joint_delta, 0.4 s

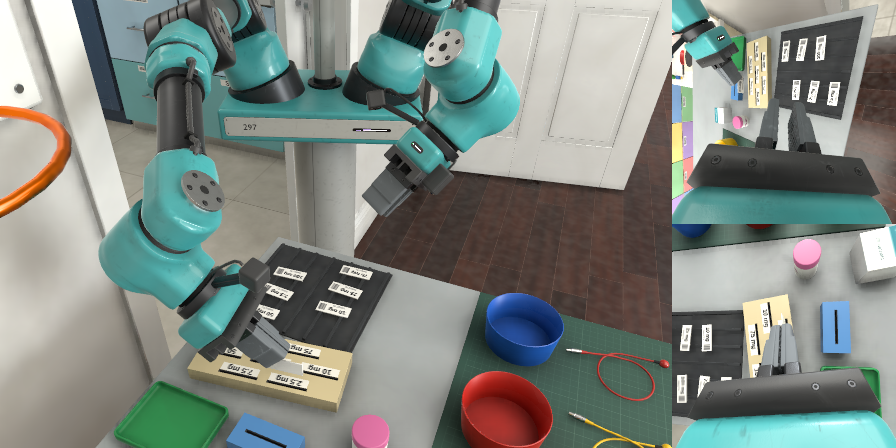R joints -9 79 31 28 59 97, 866 8 838, 15 71 -69, 98 -21 0, 0. L joints -2 41 93 41 34 -156, 673 133 931, 28 -66 -69, -74 31 -60, 15. Camera 1285 113 1332, -81 -5 -59, -6 100 0

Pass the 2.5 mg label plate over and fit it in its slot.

R501504493501503500499
